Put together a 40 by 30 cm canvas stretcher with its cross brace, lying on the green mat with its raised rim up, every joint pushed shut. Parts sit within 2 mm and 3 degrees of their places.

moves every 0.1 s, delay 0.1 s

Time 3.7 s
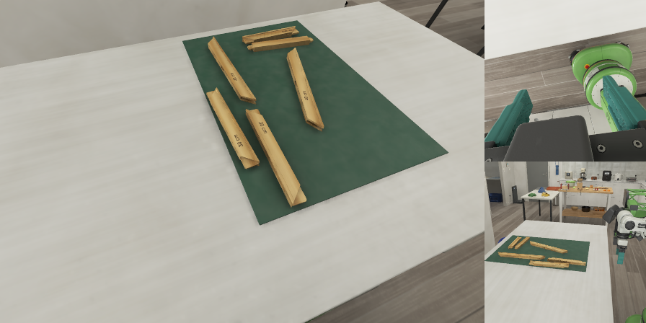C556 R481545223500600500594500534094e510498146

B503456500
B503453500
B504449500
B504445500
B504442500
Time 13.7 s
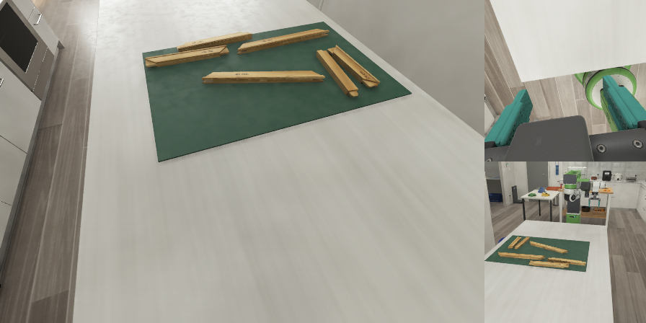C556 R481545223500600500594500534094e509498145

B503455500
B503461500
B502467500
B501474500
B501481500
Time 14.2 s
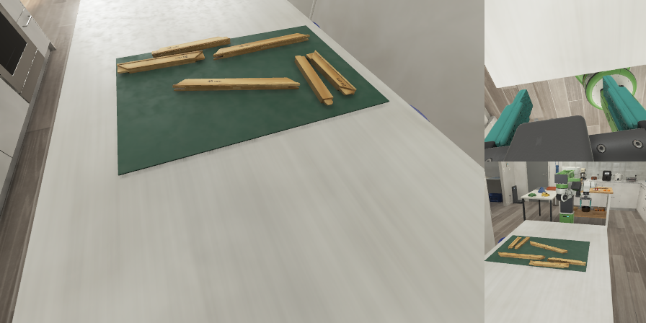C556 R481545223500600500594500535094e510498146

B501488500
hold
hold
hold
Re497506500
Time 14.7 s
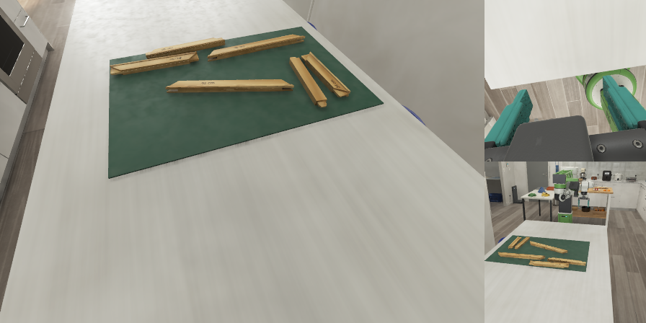C556 R481545223500600500594500534094e511498147

Re493513500
Re489520501
R500501501500500500472e487523502
R496511508500503500500e479528507
R491523518500506500500e473525513
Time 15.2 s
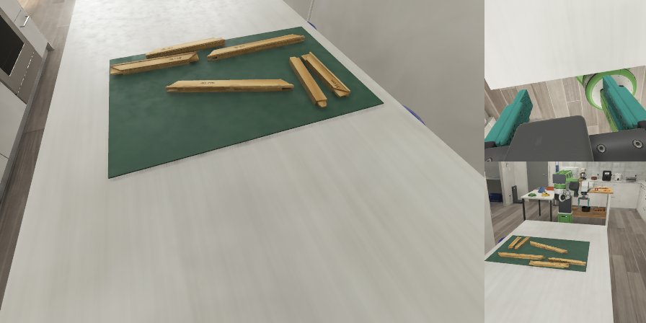C556 R481546223500600500594500534094e507506147

R485533536499512500500e460519526
R482537551499517500500e450517539
R483540561500519500500e448517548
R487541563501519500500
R491539564501520501500
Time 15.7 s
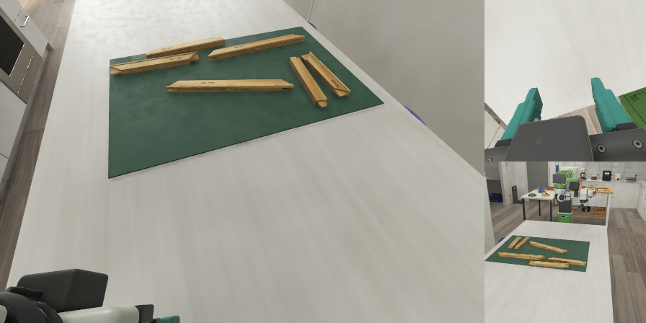C556 R473564246501600500600499509066e486517163

R495537564500520501500
R499533564500519501500
R502528565501519501500e475528564
R506520565501520500500e481535566
R510513564501520500500e487530566
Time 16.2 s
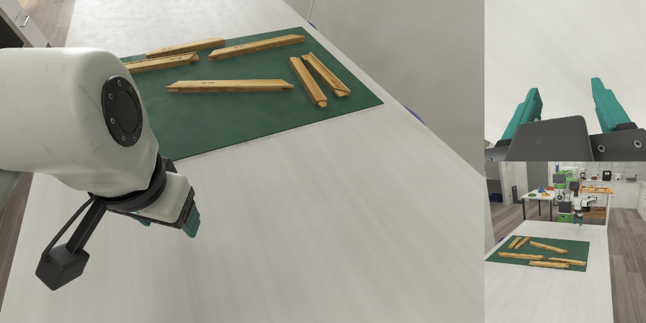C556 R472582280500600499596500473066e467529195

R512506563501520500500e493521566
R514501563501520501500e496506564
R517500563501519501500
R518499562500519501500
R520498561501520500500
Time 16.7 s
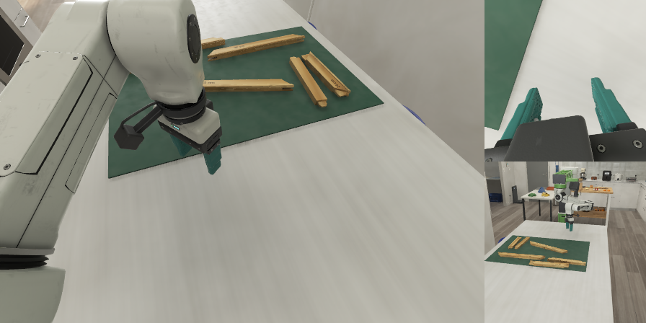C556 R480585313500600499581499441066e463537230

R522498561501520500500
R523498560501519500500e517492560
R524499560501519500500e521489559
R526502559501520500500
R527504559501520500500
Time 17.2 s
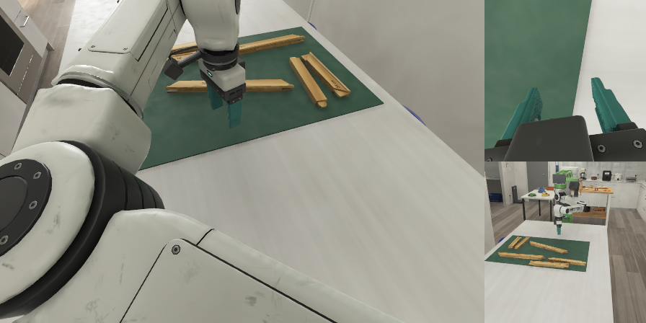C556 R491585344501600499555499417066e471534262

R528505558501520501500
R529506558502519501500
R530506558502519500500
R530505557501519500500
R528505551501518500500
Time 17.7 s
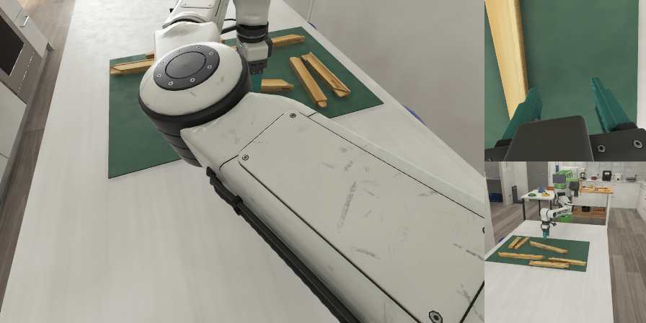C556 R507589374500600499523499403066e491533291

R525505543501515500500
R516505530502510500500
R509504518502506501500
R502502508501503501500
hold
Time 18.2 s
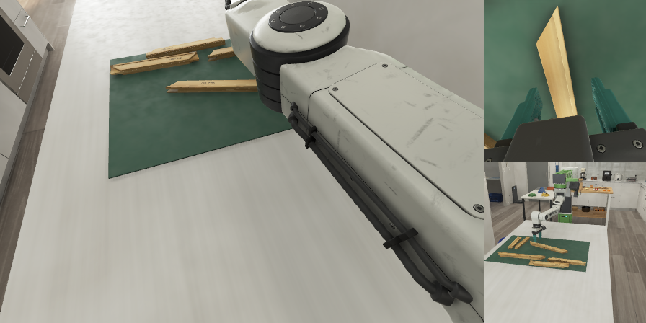C556 R516592391500600499502499400066e515531308

hold
hold
hold
hold
R502519503500499500460
R503535505500499500460
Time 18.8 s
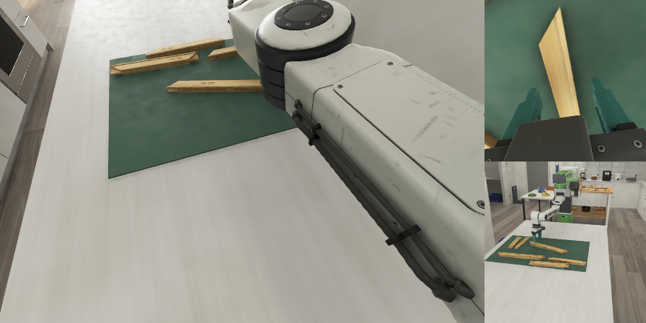C556 R516593392500600500502500400066e517531309

R504531504500500500460
R501512501
R500503500
hold
hold
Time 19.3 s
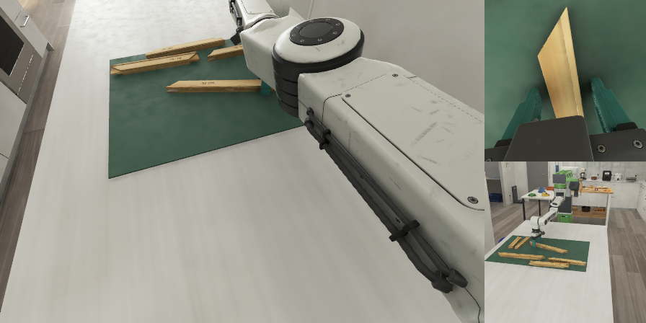C556 R517603393500600500502500400066e522536311

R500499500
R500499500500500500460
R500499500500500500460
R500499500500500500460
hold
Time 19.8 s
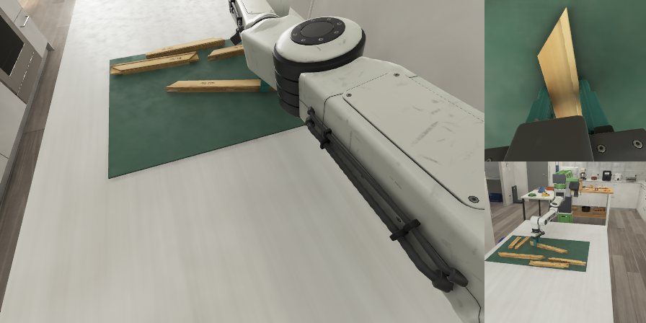C556 R517603393500600500502500400036e523536311

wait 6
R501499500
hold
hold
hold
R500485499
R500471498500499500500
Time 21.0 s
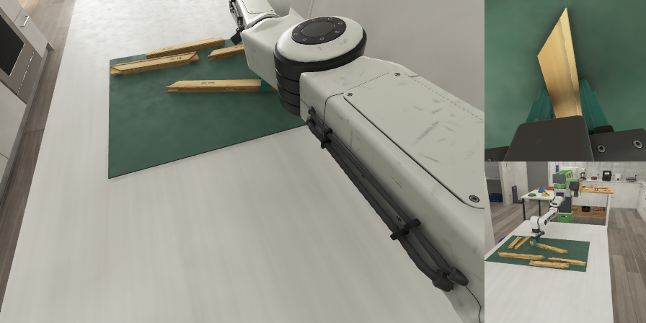C556 R517603393500600500502500400036e523536311

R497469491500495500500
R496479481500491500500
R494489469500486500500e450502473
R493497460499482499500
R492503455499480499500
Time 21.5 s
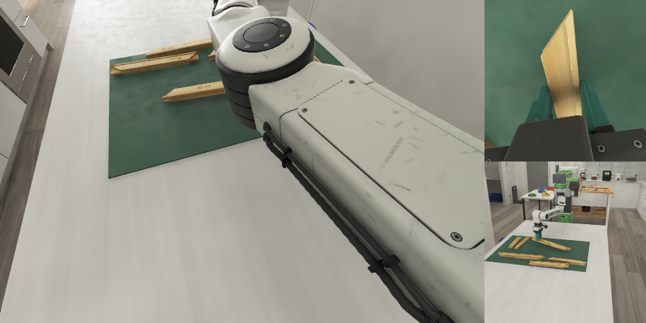C556 R516591384499600501518501402036e507533303

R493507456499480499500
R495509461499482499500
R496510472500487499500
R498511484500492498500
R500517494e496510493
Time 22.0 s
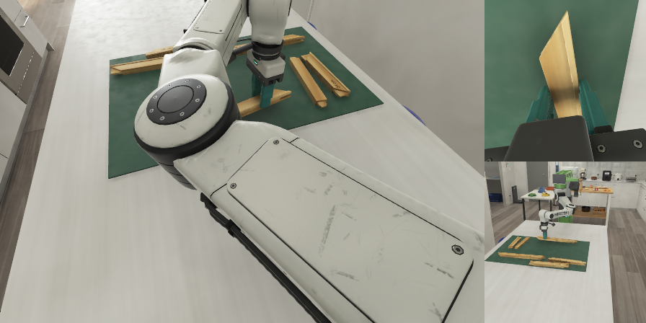C556 R512595365498600500546501411036e488539287

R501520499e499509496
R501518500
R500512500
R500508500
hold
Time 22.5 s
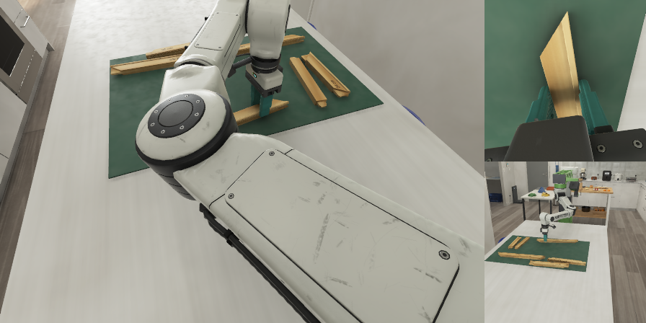C556 R512601364499600500547500412036e487542286

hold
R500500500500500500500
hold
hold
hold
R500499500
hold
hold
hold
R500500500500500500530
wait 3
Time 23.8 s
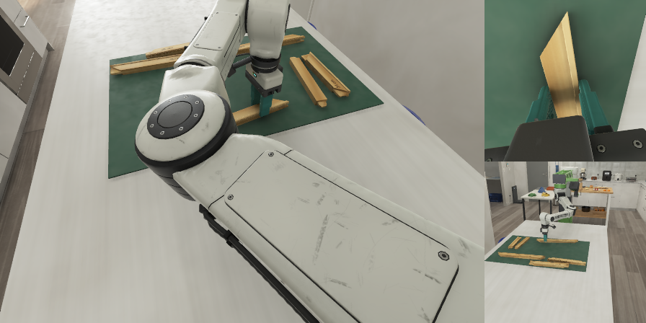C556 R512601364499600500547500412035e487542286

hold
hold
hold
hold
R500499500
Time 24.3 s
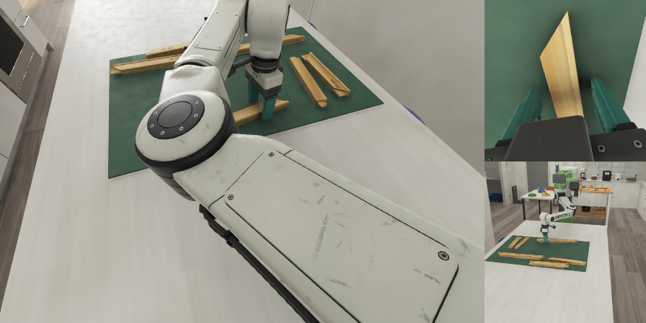C556 R512601364499600500547500412065e487542286

R501490500500500499500
R501480500500499499500
R506476503500494500500
R514479507500488500500
R527486515500477500500
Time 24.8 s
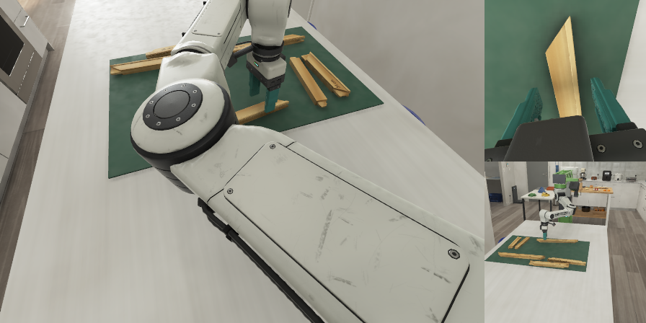C556 R514594365500600500552500415065e487539286

R538492522500466500500
R546498526500460500500e535496532
R548500526500458500500e538495531
R547501526500458500500
R547504526500459500500
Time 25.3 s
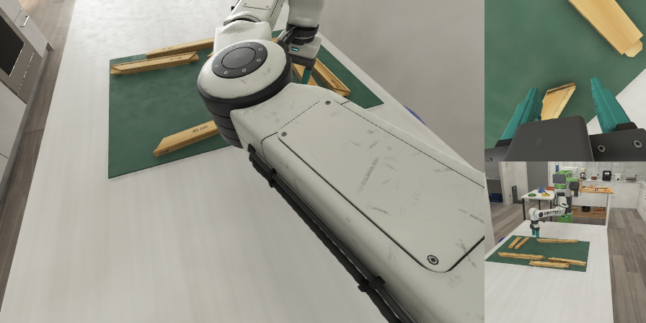C556 R535591377500600500593500463065e502537300

R542507524500463500500
R536509520501468500500
R525509514501477500500
R515508508501486500500
R507504504501493500500
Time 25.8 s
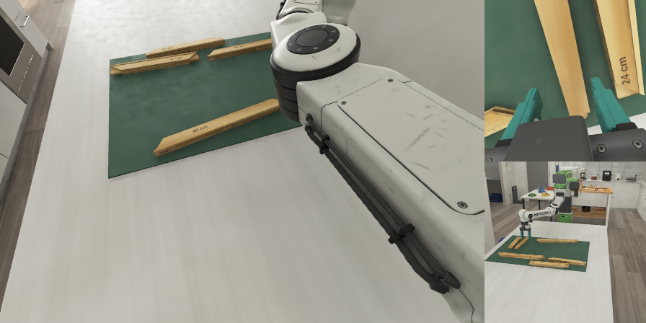C556 R553595388500600500598500519065e522537310

hold
R500500500500500500500
hold
hold
R501511500500500500460
R501521500500500500460
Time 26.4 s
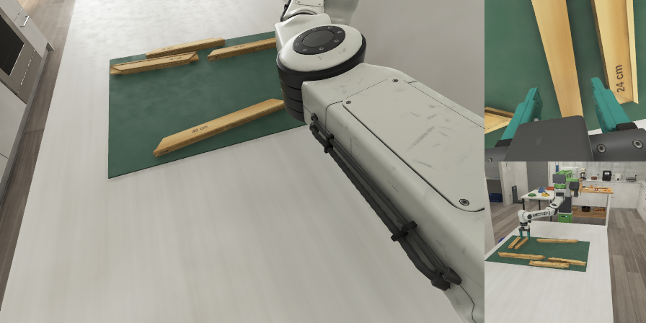C556 R554596388500600500597500522065e524538311

R501519500500501500460
R501509500
R501502500500500500460
R500500500500500500460
R500499500500500500460
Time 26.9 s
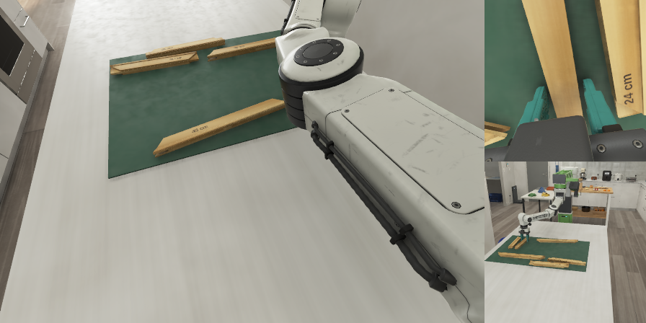C556 R555603388500600500598500522042e526542311

R500500500500500500466
hold
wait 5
R500500499
hold
hold
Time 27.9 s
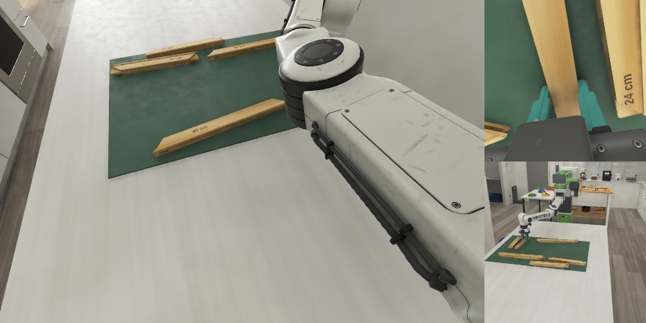C556 R555603388500600500598500522033e526542311

hold
R500486500
R498473499e494483501
R490470498500499500500
R479478497500498500500
R462486494500496500500
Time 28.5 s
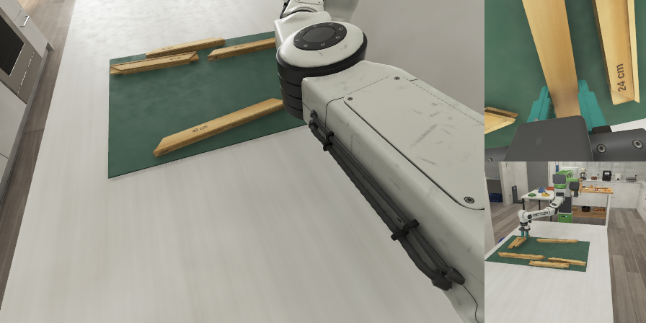C556 R553595388500600500597500522033e523536311

R448492491500495500500
R440497490500494500500
R439499490500494500500
R440499491500494500500e472497483
R440500490500494500500e474496483
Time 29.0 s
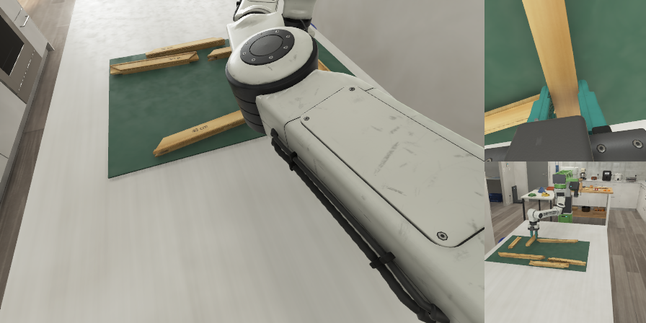C556 R527591384500600500595500531033e508536303

R439500490500495501500e478497485
R439500490500495501500e481498485
R440501491500494500500e486496489
R441504491501494500500e488495492
R447507492501495501500e493498496
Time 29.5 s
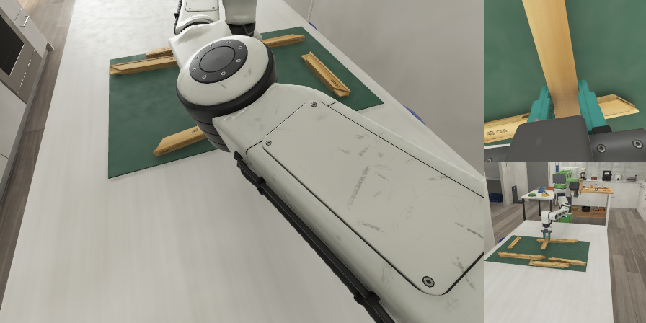C556 R495591379500600499591500540033e497535296

R456509493500496501500
R471509495500497500500
R483507497
R493504499
R498501500
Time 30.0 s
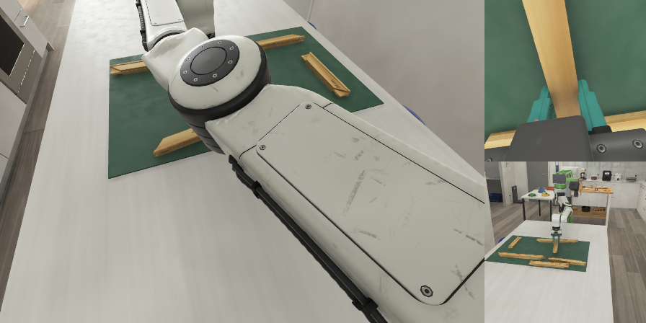C556 R475596375501600500589500546033e496534295

hold
hold
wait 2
R501499500
hold
R500499500
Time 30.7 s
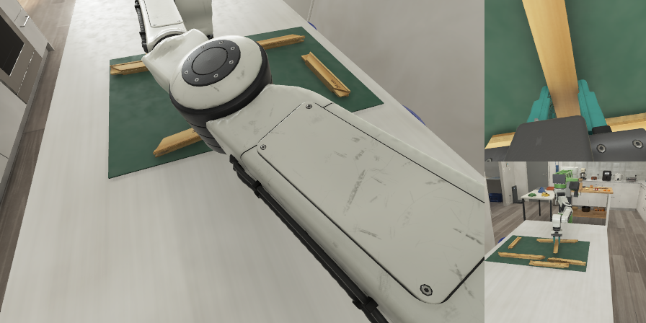C556 R475596375500600500589500546033e496534296

hold
hold
hold
R501510500
R502519499
R502520498
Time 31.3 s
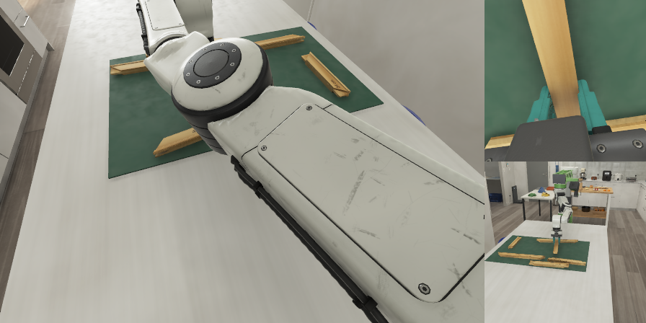C556 R475599375500600500589500546033e496535296

R501512498
R502506497
R503502495
R504502493
R504502491
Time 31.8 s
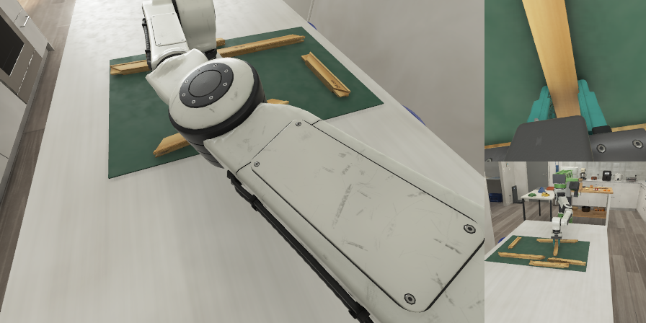C556 R476603374500600500589500546033e495539294

R505502490
R505502489
R505501492
R503501494
hold
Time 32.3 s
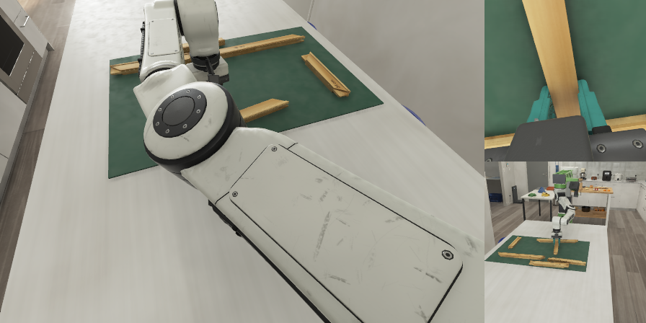C556 R478603369500600500589500546033e489542288

hold
hold
R500499500
hold
hold
hold
R500500500500500500533
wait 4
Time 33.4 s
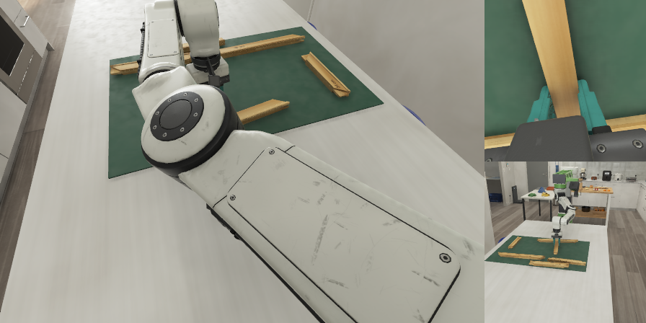C556 R478603369500600500589500546033e489542287

hold
hold
hold
hold
hold
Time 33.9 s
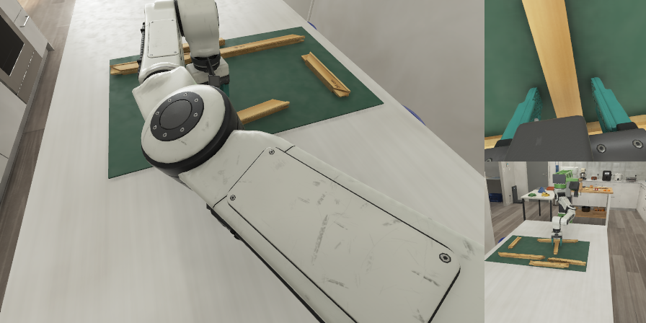C556 R478603369500600500589500546066e489542287

hold
R500494499
R500487499
R500478500
R500473500
R501476500
R501485500
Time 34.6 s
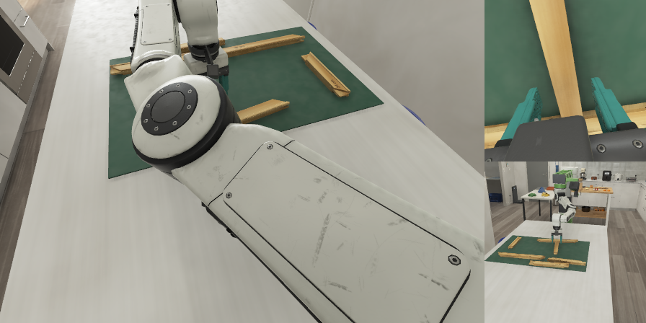C556 R478595369500600500589500546066e488538287

R501493500
hold
hold
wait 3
B500502500
B500507500
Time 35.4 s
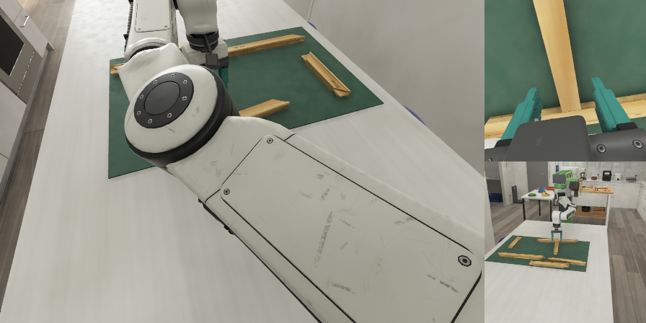C556 R479591369500600500589500546066e487537287

B499512500
B499517500
B499523500
R499500500 B498528500
B498533499
